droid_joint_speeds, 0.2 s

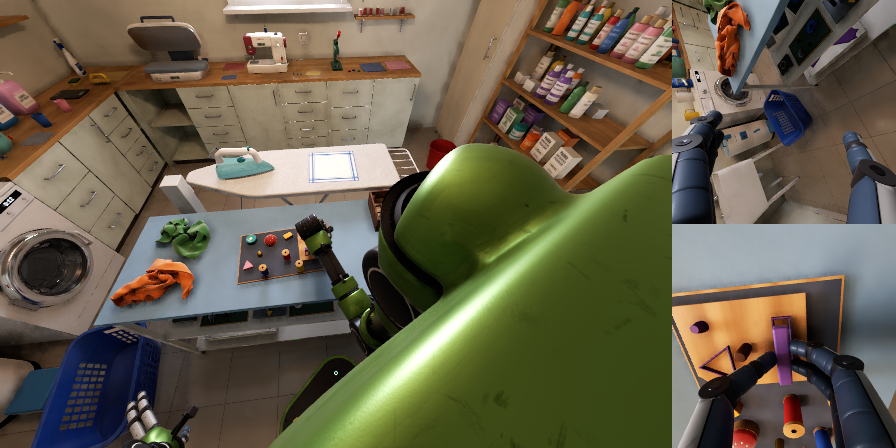R joints 16 -2 109 -15 -69 -157, 484 -363 61, 0 0 -100, -79 61 0, 12, tips 0 -15 145, 12 14 147, -12 14 147. L joints 6 -30 142 0 -106 0, 368 251 142, 72 8 -69, -69 -7 -72, 126, tips 0 75 145, 12 -74 147, -12 -74 147. Torso joints 657. Base. Head -48 52. Camera 81 -56 856, 41 -46 -79, -74 -67 0

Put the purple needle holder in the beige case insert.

[0.00, -0.01, -0.02, 0.00, 0.02, 0.01, 1.00, 0.000, 0.000, 0.000, 0.000, 0.000, 0.000, 0.000, 0.000, 0.000, 0.00, 0.00, 0.00, 0.00, 0.00, 0.00, 0.00, 0.000, 0.000, 0.000, 0.000, 0.000, 0.000, 0.000, 0.000, 0.000, 0.000, 0.000, 0.000, 0.00, 0.00, 0.00]
